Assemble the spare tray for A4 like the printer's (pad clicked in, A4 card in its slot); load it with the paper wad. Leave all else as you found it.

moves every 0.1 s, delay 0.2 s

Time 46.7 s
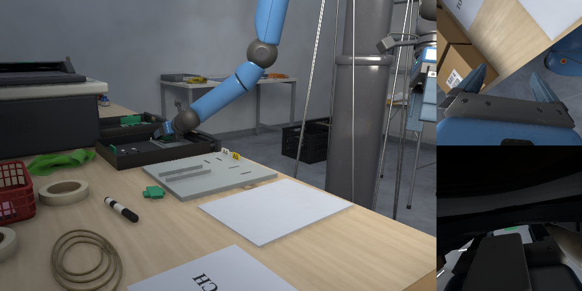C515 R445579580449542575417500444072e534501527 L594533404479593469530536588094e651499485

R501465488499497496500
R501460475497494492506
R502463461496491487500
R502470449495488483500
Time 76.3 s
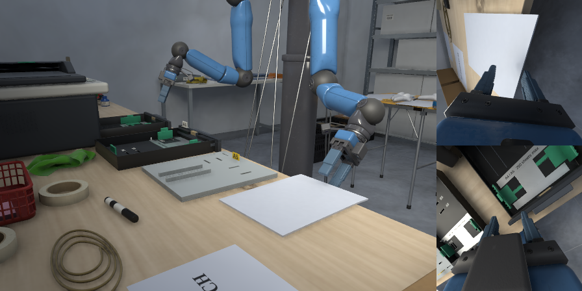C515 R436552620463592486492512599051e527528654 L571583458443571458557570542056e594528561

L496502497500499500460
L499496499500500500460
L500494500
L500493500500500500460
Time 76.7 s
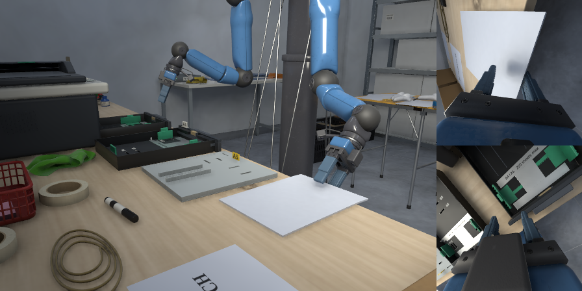C515 R436552620463592486492512599051e527528654 L568585456444571458557570543056e594528559

L500493500500500500471
L500493500
L500494500
L500495500
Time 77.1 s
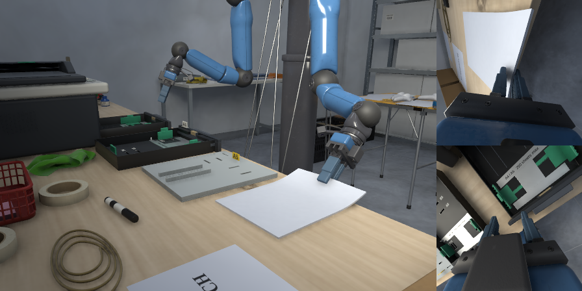C515 R436552620463592486492512599051e527528655 L568582456443571458557570543016e594528560

hold
hold
hold
hold
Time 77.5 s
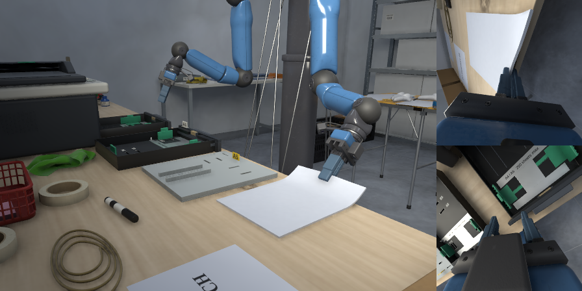C515 R436552620463592486492512599051e527528654 L568581456443571458557570543004e594528560

hold
L499488499
L496476497
L492464494
L488456491
L484453488
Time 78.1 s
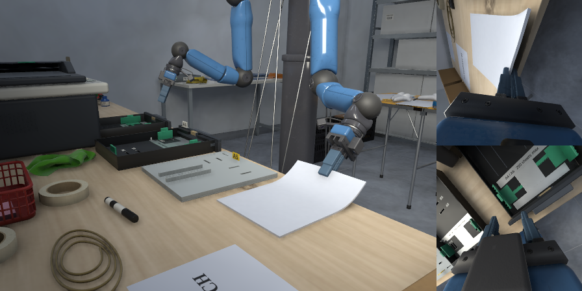C515 R436552620463592486492512599051e527528654 L567576456444571458557570543004e594528560

L481454486
L478455484
L477455483
L475457482
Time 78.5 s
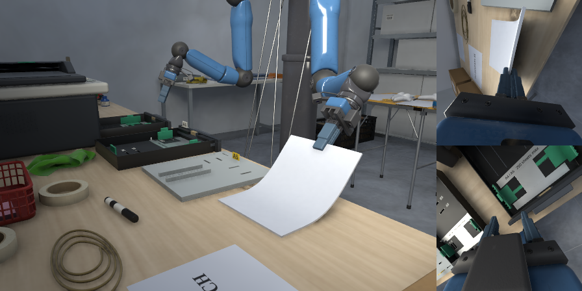C515 R436552620463592486492512599051e527528655 L560554450444571458557570543004e593526552

L474459481
L471462479
L468466477499500501500
L467468476
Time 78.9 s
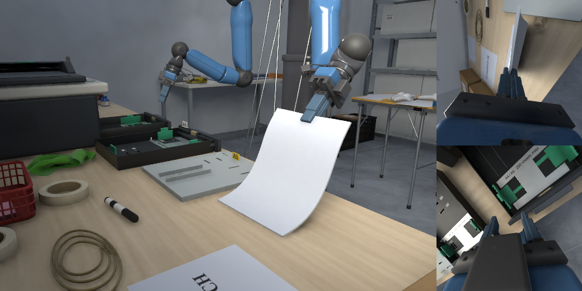C515 R436552620463592486492512599051e527528654 L550538443444571458557570543004e590523542

L467467476
L469466477
L473465480
L481464489
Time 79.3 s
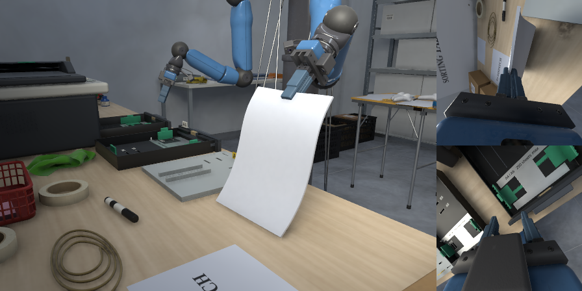C515 R436552620463592486492512599051e527528654 L536523432443571458557571542004e584516528

L487465500
L485471513
L478480524
L468490535
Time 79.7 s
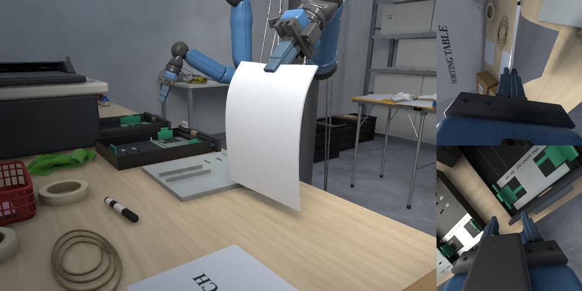C515 R436552620463592486492512599051e527528654 L526508427443571458557571542004e578508518

L461497543500501500500
L457500547
L457499548
L458499548500501501500
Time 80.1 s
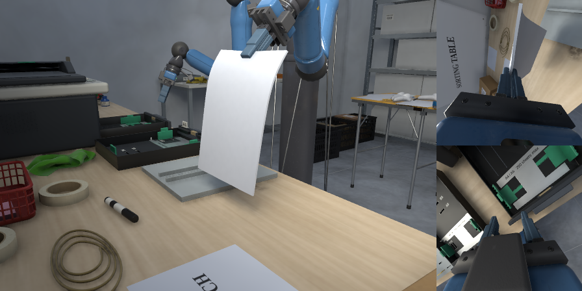C515 R436552620463592486492512599051e527528655 L511503443444571458557570542004e569512526

L459500547
L458500547
L457499547500501500500
L457499547
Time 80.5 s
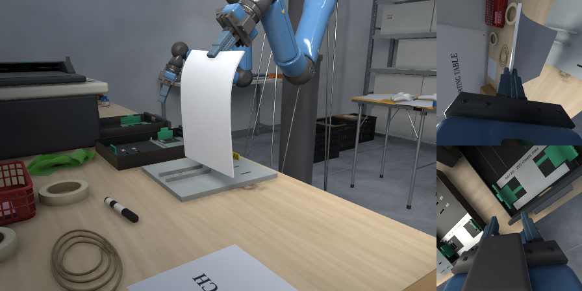C515 R436552620463592486492512599051e527528654 L492504464443571458557571542004e562515537

L458499548
L458500548499501501500
L458499547
L458499547
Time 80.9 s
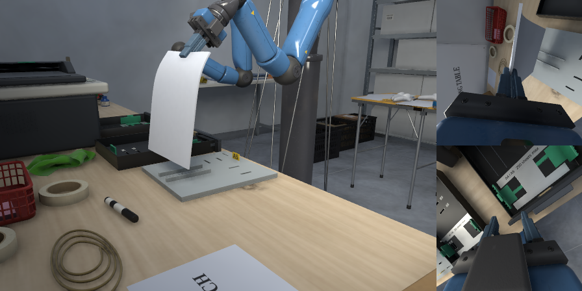C515 R436552620463592486492512599051e527528654 L473504485443571459558570541004e553515546

L458499547500501500500
L458499547
L458499547500501501500
L458499547
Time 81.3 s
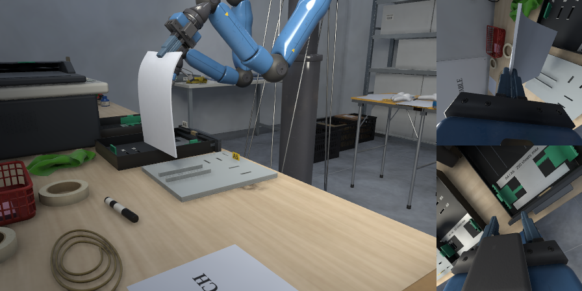C515 R436552620463592486492512599051e527528655 L454504505443571459558570541004e544512554

L459499546
L465500540
L472502533500502500500
L482511523
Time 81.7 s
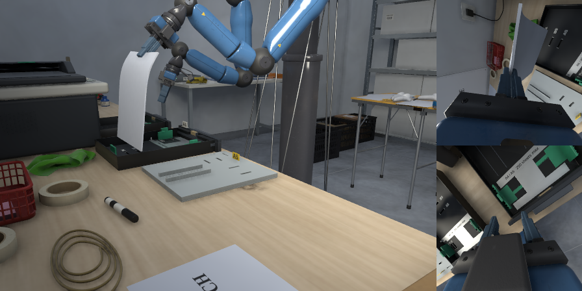C515 R436552620463592486492512599051e527528655 L435504526442571459558571541004e534506563

L493520514
L506525511
L516526512499500501500
L525523517
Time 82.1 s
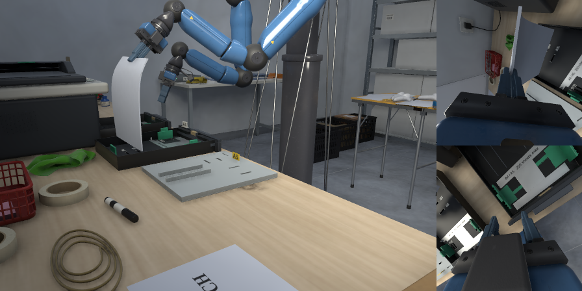C515 R436552620463592486492512599051e527528655 L428509534442571460559570540004e532505566

L531519521
L532519521
L530523520
L529525518
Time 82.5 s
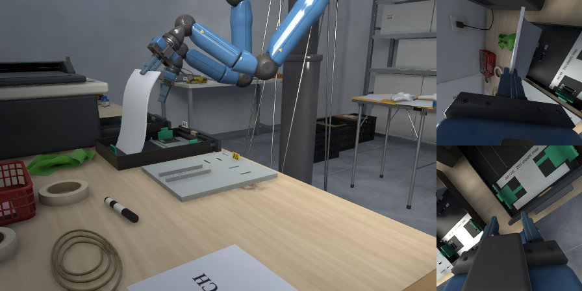C515 R436552620463592486492512599051e527528654 L440520543441570460558571540004e547516571

L528526518
L527527518
L527529518500500499500
L525531517501500498500
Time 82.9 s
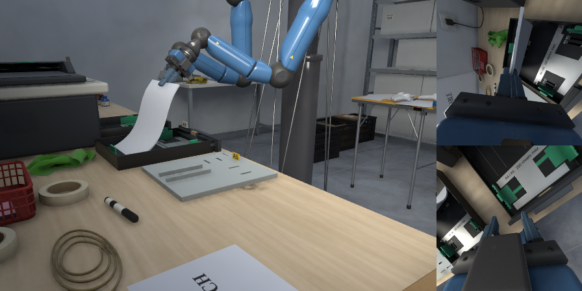C515 R436552620463592486492512599051e527528654 L451530550441570460558571540004e558522573

L521531514501500498500
L516527511501501498500
L512520508
L507510504
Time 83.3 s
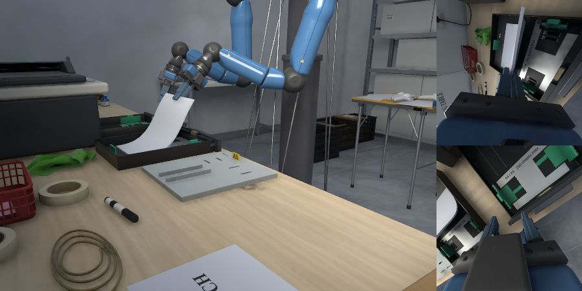C515 R436552620463592486492512599051e527528654 L462544557443572461559569541004e571526574

hold
hold
hold
L500500500
hold
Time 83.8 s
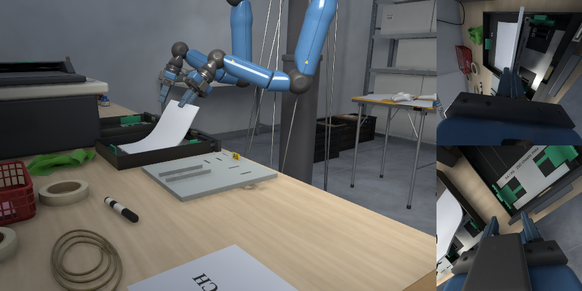C515 R436552620463592486492512599051e527528654 L465549559443573461560568541004e575527574

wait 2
L503511503501500498500
L506522506503500496500
L507529506504500494500
L506531505504500493500
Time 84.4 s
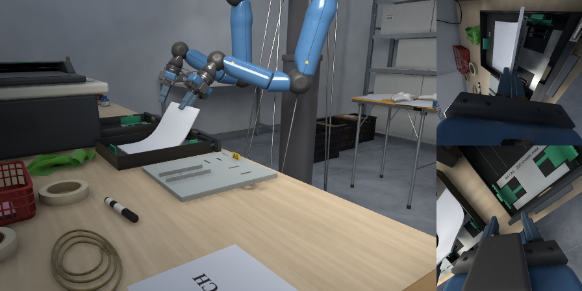C515 R436552620463592486492512599051e527528655 L466553560445575462562567542004e575527575

L503530503504500494500
L501527502504501494500
L500524500504501494500
L499521499504500495500
